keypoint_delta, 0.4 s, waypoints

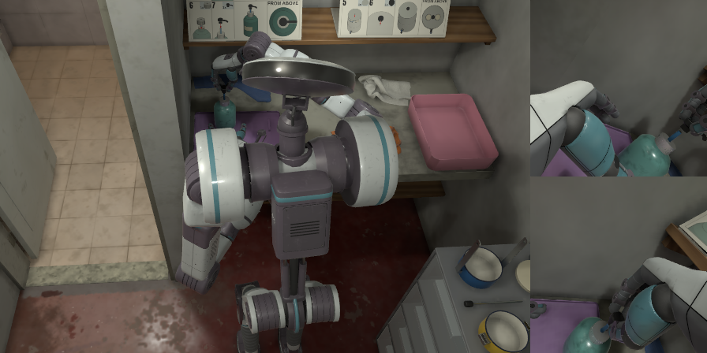R -104 1269 1394, -4 100 2, -90 -4 44, 13, tips 21 41 153, 34 74 155, 8 74 154. L -90 1374 1274, -11 31 95, 99 0 11, 106, tips 21 5 154, 30 -121 155, 6 -121 155. Base. Camera 1480, 3 80 60, 100 -4 0

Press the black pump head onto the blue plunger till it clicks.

R500505498489500505512501494t503525492i497485495m500490496 L500500500504500500495500499t500500500i500499500m500500500 B500500500
